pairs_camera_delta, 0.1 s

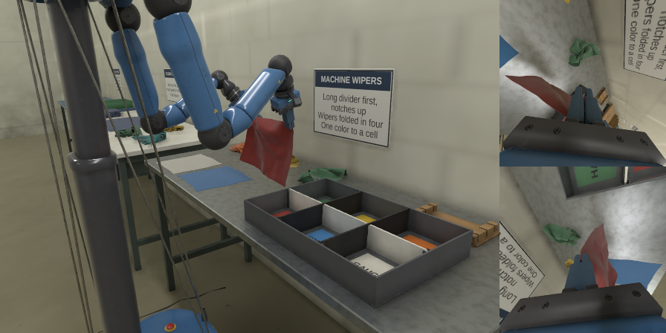R 143 -150 1295, 21 75 63, -80 50 -33, 2. L 34 -196 1480, 71 70 5, 67 -65 -36, 6. Base. Camera 512, -5 -96 -29

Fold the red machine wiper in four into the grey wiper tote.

R: position x=+18 y=+7 z=+8 rotation rx=-1.5 ry=-0.1 rz=+0.6 grip=-2 | L: position x=+16 y=+8 z=+10 rotation rx=+0.0 ry=-0.1 rz=-0.1 grip=-6 | base forward=+0 left=+0 turn_left=+0.0
